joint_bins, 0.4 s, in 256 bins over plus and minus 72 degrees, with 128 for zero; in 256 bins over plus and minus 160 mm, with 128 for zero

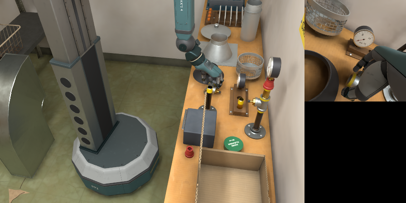R joints -3 94 83 -34 14, 569 46 26, 2 15 -99, 99 -15 -1, 29, tips 15 16 125, 15 77 125, 6 43 74. Torso joints 980. Base. Camera 757 -920 862, -32 64 -70, 91 40 -5

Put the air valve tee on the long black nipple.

128 129 127 128 128 52 128 134 128 128 122 128 128 128 128 128 128 128 128
